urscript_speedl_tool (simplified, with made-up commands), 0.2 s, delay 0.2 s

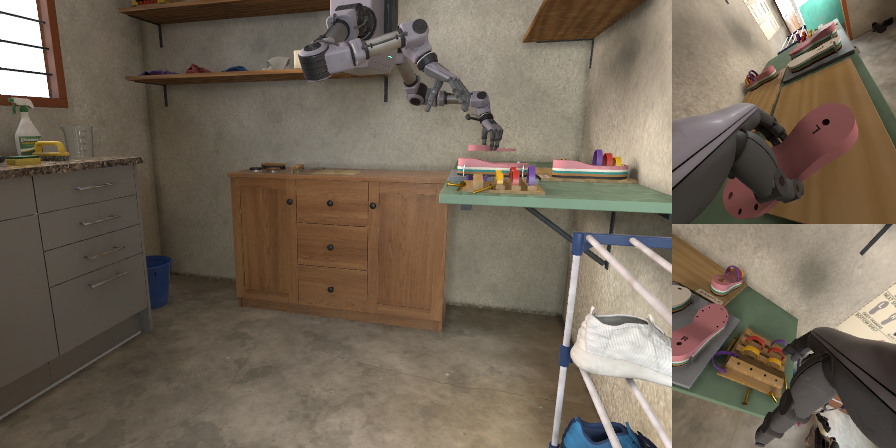R 342 -53 1418, 0 100 0, 89 0 -46, 96, tips 15 -12 123, 26 105 124, 5 106 125, -16 106 122, -40 102 103. L 720 102 2112, -2 100 -8, -22 8 97, 55, tips 15 -10 124, 23 -78 125, 5 -82 125, -12 -41 58, -27 -39 53. Base. Camera 1049, 0 22 98, 100 0 0

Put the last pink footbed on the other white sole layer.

right: speedl(in_tool([0.000, 0.000, 0.000, 0.00, 0.00, 0.00]), a=5)
right: rq_move(0)
right: set_thumb([0.000, 0.000, 0.000])
right: set_index([0.000, 0.000, 0.000])
right: set_middle([0.000, 0.000, 0.000])
right: set_ring([0.000, 0.000, 0.000])
right: set_little([0.000, 0.000, 0.000])
left: speedl(in_tool([0.114, -0.198, 0.018, -0.06, -0.01, 0.31]), a=5)
left: rq_move(148)
left: set_thumb([0.000, 0.000, 0.000])
left: set_index([0.000, 0.000, 0.000])
left: set_middle([0.000, 0.000, 0.000])
left: set_ring([0.000, 0.000, 0.000])
left: set_little([0.000, 0.000, 0.000])
set_base([0.000, 0.000, 0.00])
